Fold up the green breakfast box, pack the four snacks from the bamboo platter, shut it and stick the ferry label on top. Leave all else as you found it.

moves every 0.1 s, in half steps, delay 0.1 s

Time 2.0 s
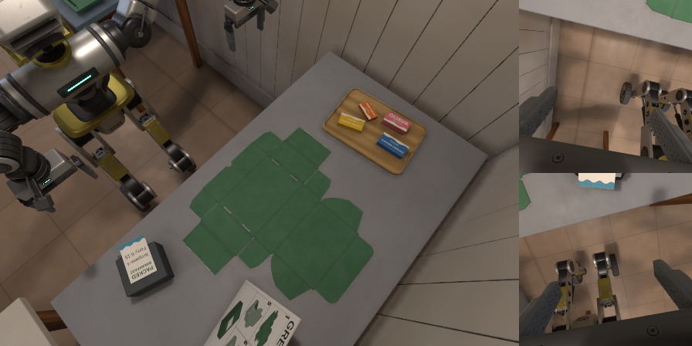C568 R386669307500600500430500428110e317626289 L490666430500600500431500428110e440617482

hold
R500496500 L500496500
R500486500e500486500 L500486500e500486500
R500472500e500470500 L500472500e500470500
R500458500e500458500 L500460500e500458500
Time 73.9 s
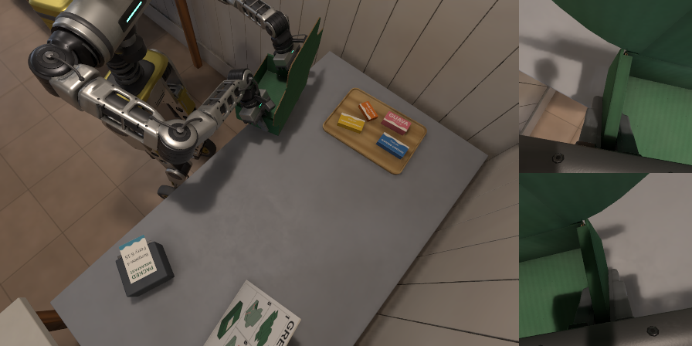C568 R511717373536591479450500413009e455649323 L542717426536591479451499413009e486677492

B560496436
B554497442
L498498502 B547498450
B539499458
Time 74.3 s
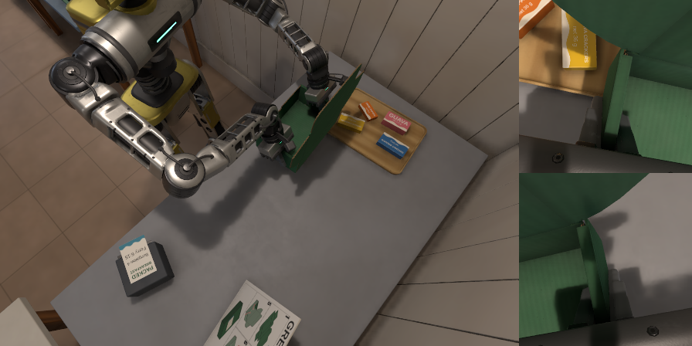C568 R523717342531591473435500424009e459649304 L563717388531591473435500424009e519677465

R500498502 B529499468
R500498502 L499498504 B519499479
B509500491
R499498504 L499498504
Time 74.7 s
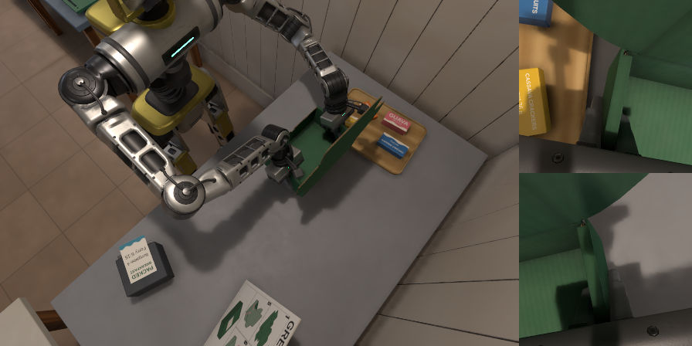C568 R527717327529591471429500430009e459649296 L571717370529591470429500429009e530677454

hold
hold
R500500498
hold
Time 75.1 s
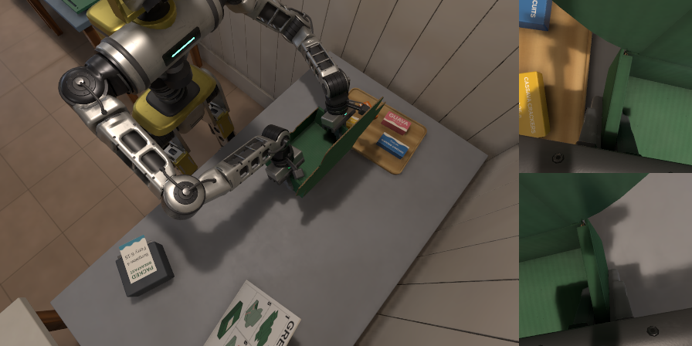C568 R527717327529591471429500430009e459649297 L571717371529591470429500429009e530677454

hold
R499502469500498500500 L496502473500498500500
R499504439500496500500 L493504444500496500500
R500504423500496500500 L489504429500494500500
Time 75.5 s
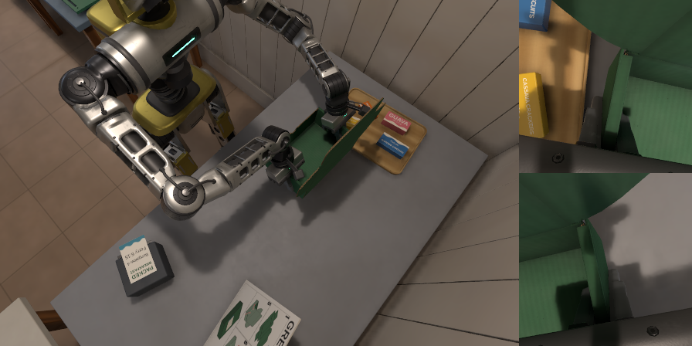C568 R527718321529591471430500428009e456648294 L570718365529591471430499428009e530678449

R500504425500496500500 L488504431500494500500
R499502427500496500500 L488504433500494500500
R499502427500496500500e471488477 L488504433500494500500
R501504427500496500500e473488480 L490504434500494500500
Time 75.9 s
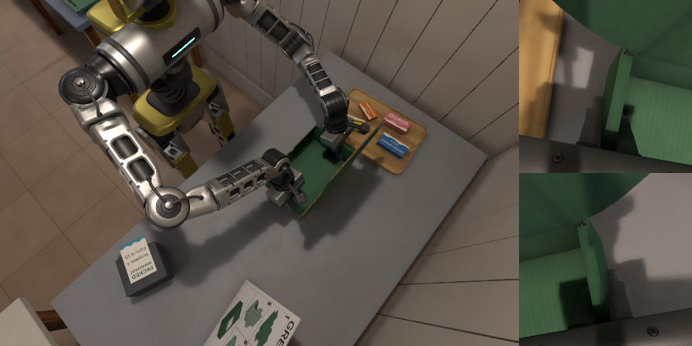C568 R527718307530591472433500426009e450647288 L568719352531591472433500425009e530680434

R501504427500496500500e474490482 L490504434500494500500
R501508429500496500500e478496486 L490508434498494500500
R500514433500496498500e483502491 L489516440498496500500
R499536455e494516501 L492538460
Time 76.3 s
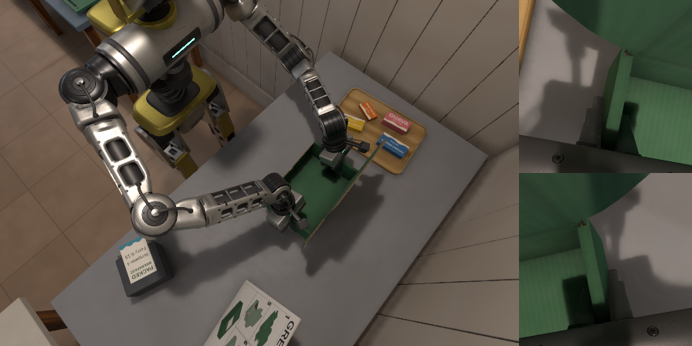C568 R527720291531591474436500423009e445646285 L567720338532591474437499422009e528680420

R499554478500500500500e502528510 L495554481500498500500
R501546494e506524511 L499546496
R500524498e503514507 L500524498
Re502504502
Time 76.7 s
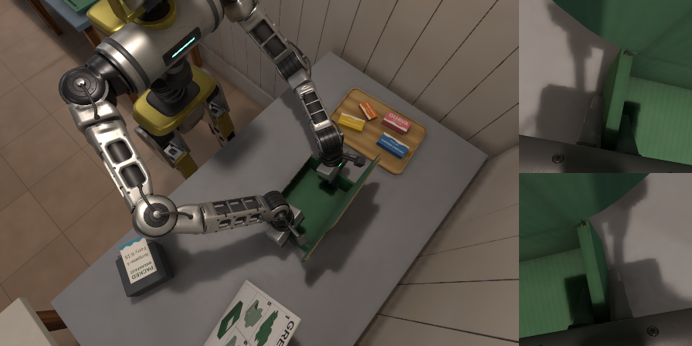C568 R528729286532591474437500422009e446650286 L566729334532591474438499422009e526681417

R500504500500500500513 L498508502500500500513
hold
hold
hold
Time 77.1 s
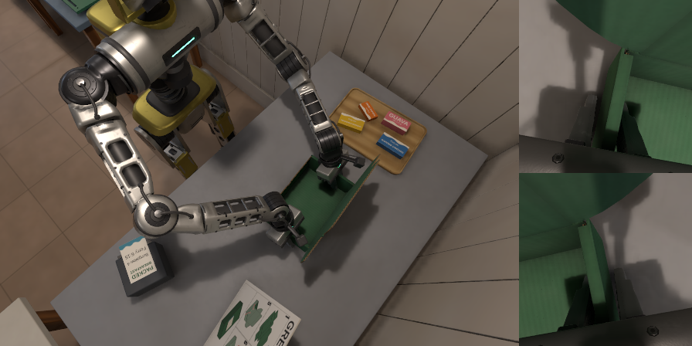C568 R528729286532591474437500422022e446650286 L566729334532591474438499422022e526681417

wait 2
R500456500 L500462502
R500410498 L500420502
R499384496498498500500e486440475 L502394500
R495388493498494500500e481438477 L499404508502498502516
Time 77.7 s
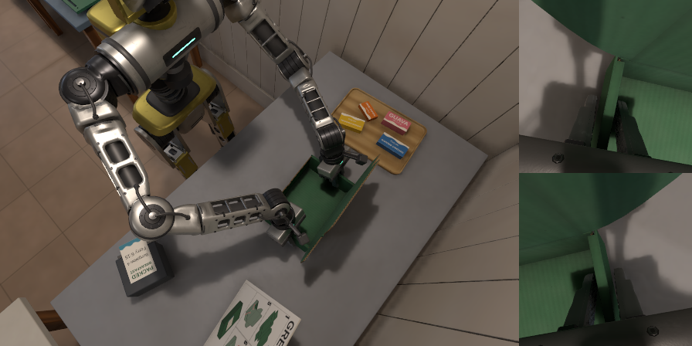C568 R528717286532591474437500422022e443642283 L566718334532591474438499422022e529679417

R491392482498484502500e473442478 L495434534507494509500
R486394472495472503503e463446478 L494468564512488516515
R483396467493466503500e459448479 L509498586513488518500
R483398465493464503500e456450481 L528512593511488518507
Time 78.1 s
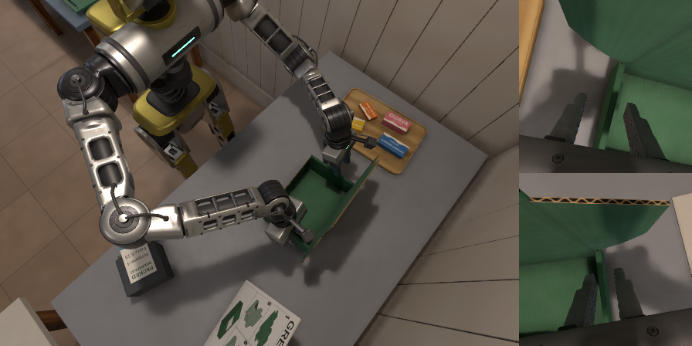C568 R525693282535591477450497414025e436630278 L565706343526595480442499418045e532676422

R485408465495464503500e461460488 L537520597510490516500
R490420470495464503503e471466493 L540518595510490516506
R495442477493462503500 L540518593510490516500e512492554
R503460482493462503500e488486498 L542518594510490516507
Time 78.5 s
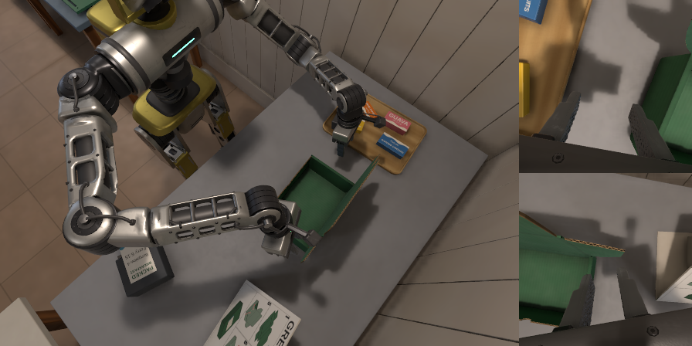C568 R523675275539590483475493404028e429623276 L572710364515598488449498414058e535677434

R506472485494462501500 L542516594510490514500
R508484489493462503505 L538520595512490514506
R511486492493462503500 L540516593510490514500
R511492494493464503500 L539516587508490513500
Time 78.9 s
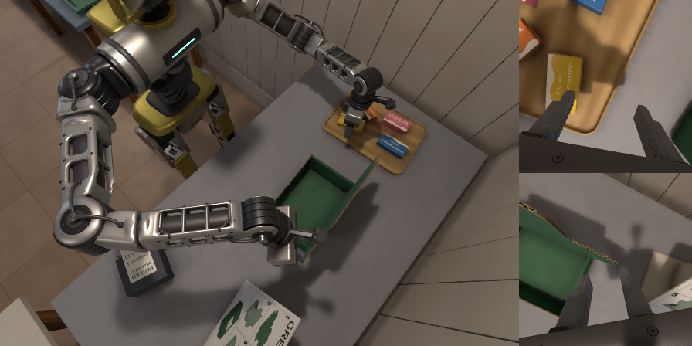C568 R524669272541590490503488401033e430622276 L580713384505600496456499410071e536673444

R507498495496478501500 L524510554507494509500
R502498498498492500500 L507504519
R500500500
hold
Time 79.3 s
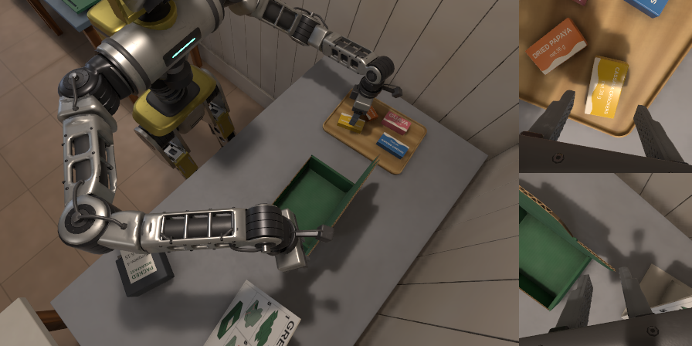C568 R525669272542591494517485403033e430622276 L584715394500600500459500409071e537672447

hold
hold
L500498498
L498498498
hold
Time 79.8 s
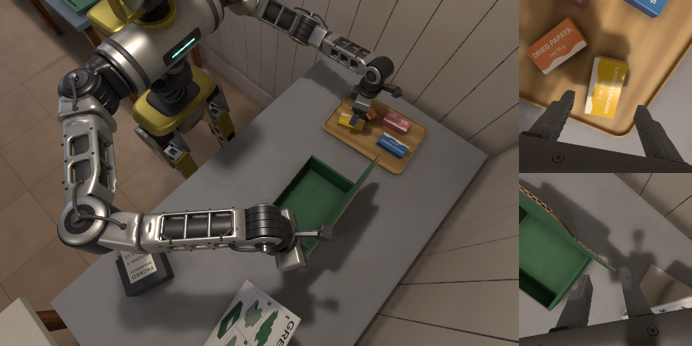C568 R525669272542591493517485402033e430622276 L584715394500600500459500409071e537672447

hold
hold
L504546501500498500500
L506586499500496500500
L502580500
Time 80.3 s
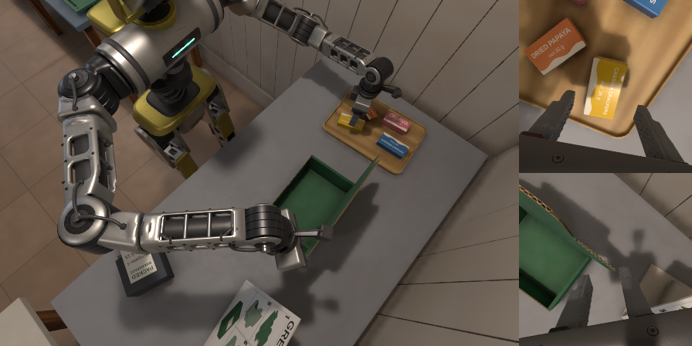C568 R525669272542591493517485402033e430622276 L585721394500600500460500408071e535674446

L500546500
L500520500
hold
hold
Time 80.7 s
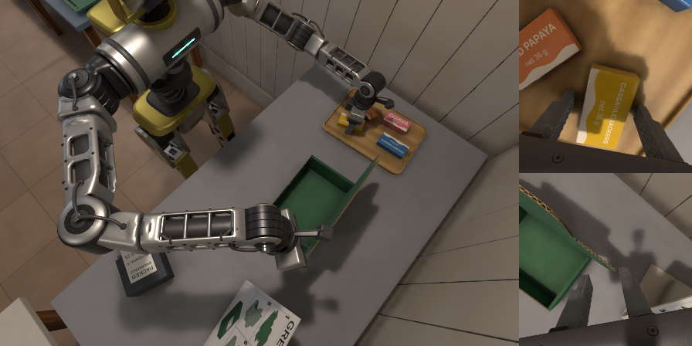C568 R525669272542591493517485402033e430622276 L585730394500600500460500408071e534676445

L500500500500500500470
hold
hold
hold
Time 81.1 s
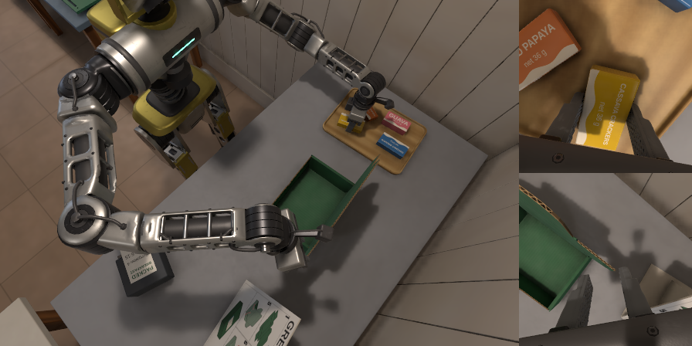C568 R525669272542591493517485402033e430622276 L585730394500600500460500408047e534676445

hold
L500498500500500500495
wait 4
R505498497498484502503 L497458493
R511496496496468501505 L493418483498502498500
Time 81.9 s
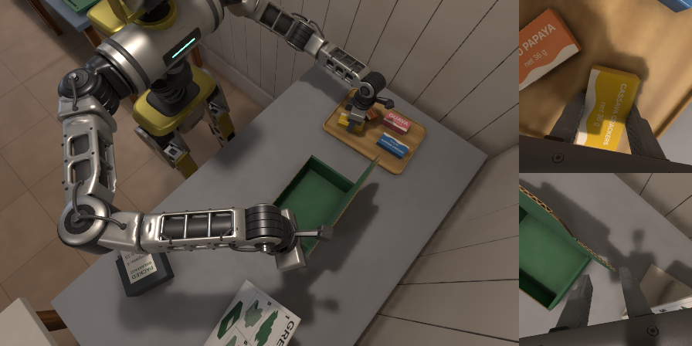C568 R526668271542591495521485403033e431623276 L584727393500600500460500408046e534675445

R513498494494462501500 L479418456499506494500
R511500494493462503500 L460442431499508492500
R511502496493462503500 L453456414498508490500
R509504495493462503504 L451460409498510490500
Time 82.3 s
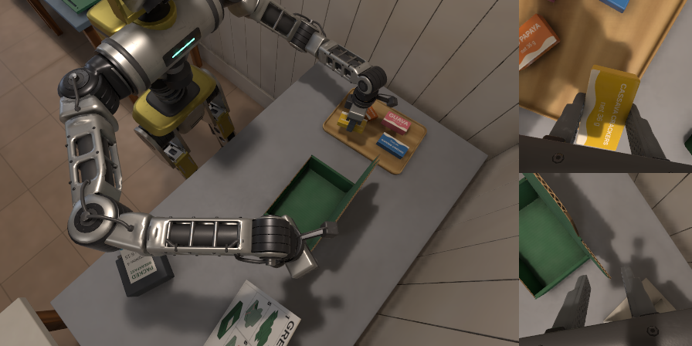C568 R528668270540591502547481414038e435624277 L578713380506600499456501410046e536674440

R507506497494462501500 L451462409498510490500
R500510498494462501500e510498504 L451462411496510489500
R488526500493462503500e498508500 L451464411496510489500
R479534505493466503500e490516496 L451466409497510491500
